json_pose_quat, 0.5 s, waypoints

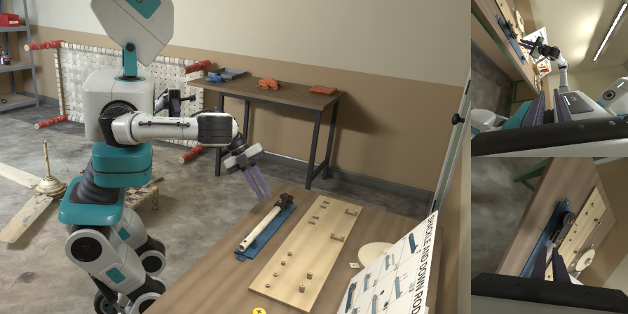R 501 -233 81, 47 -37 -80, 80 -19 56, 14. L 232 149 239, 5 -100 0, -1 0 100, 24. Base. Camera 168 -1369 701, 18 91 -38, 98 -17 6
{"right": {"position": [0.501, -0.233, 0.081], "rotation": [0.304, 0.765, 0.561, 0.087], "gripper": 0.014}, "left": {"position": [0.232, 0.149, 0.239], "rotation": [0.706, 0.708, 0.016, 0.022], "gripper": 0.024}, "base": [0.000, 0.000, 0.000]}

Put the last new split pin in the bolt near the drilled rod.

{"right": {"position": [0.514, -0.212, 0.075], "rotation": [0.133, 0.627, 0.768, 0.002]}, "left": {"position": [0.232, 0.149, 0.240]}}
